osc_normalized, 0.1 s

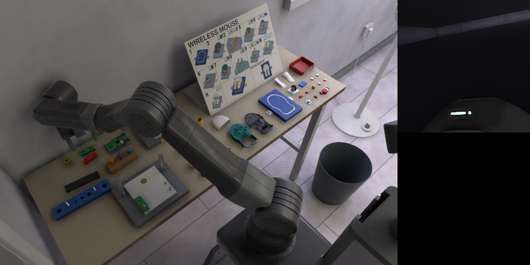R 676 307 63, 0 0 -100, -7 -100 0, 70. Base. Camera -125 396 945, 51 -38 -77, -62 -79 -2

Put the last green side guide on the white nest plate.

[0.004, 0.002, -0.029, 0.000, 0.000, 0.000, -0.27, 0.000, 0.000, 0.000]
